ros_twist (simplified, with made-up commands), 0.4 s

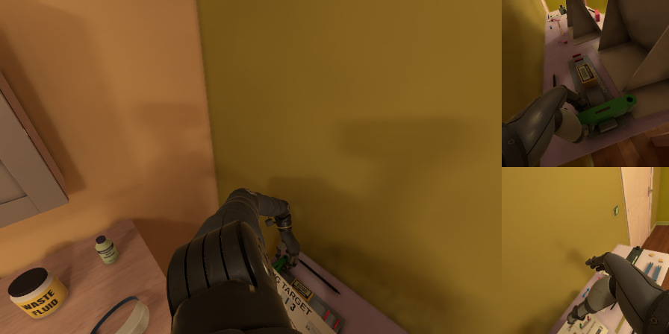R 498 -334 586, 40 76 -50, 86 -51 -8, 96, tips 15 -12 123, 21 106 124, 4 106 125, -13 107 122, -28 104 102. L 304 543 40, -36 -12 -92, -54 84 10, 21, tips 14 -29 124, 24 -64 125, 5 -65 125, -10 -43 56, -22 -42 51. Base. Head 77 32. Camera 70 88 807, 19 83 -52, 98 -22 0

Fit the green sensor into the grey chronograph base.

right_twist: {linear: {x: 0.000, y: 0.000, z: 0.000}, angular: {x: 0.00, y: 0.00, z: 0.00}}
right_gripper: {position: 0.096}
right_thumb: {thumb_x: 0.000, thumb_y: 0.000, thumb_z: 0.000}
right_index: {index_x: 0.000, index_y: 0.000, index_z: 0.000}
right_middle: {middle_x: 0.000, middle_y: 0.000, middle_z: 0.000}
right_ring: {ring_x: 0.000, ring_y: 0.000, ring_z: 0.000}
right_little: {little_x: 0.000, little_y: 0.000, little_z: 0.000}
left_twist: {linear: {x: 0.000, y: 0.000, z: 0.000}, angular: {x: 0.00, y: 0.00, z: 0.00}}
left_gripper: {position: 0.028}
left_thumb: {thumb_x: -0.008, thumb_y: 0.079, thumb_z: 0.026}
left_index: {index_x: 0.005, index_y: -0.047, index_z: 0.014}
left_middle: {middle_x: -0.002, middle_y: -0.044, middle_z: 0.015}
left_ring: {ring_x: 0.000, ring_y: 0.000, ring_z: 0.000}
left_little: {little_x: 0.000, little_y: 0.000, little_z: 0.000}
cmd_vel: {linear: {x: 0.000, y: 0.000}, angular: {z: 0.000}}
head: {pan: 0.00, tilt: 0.00}
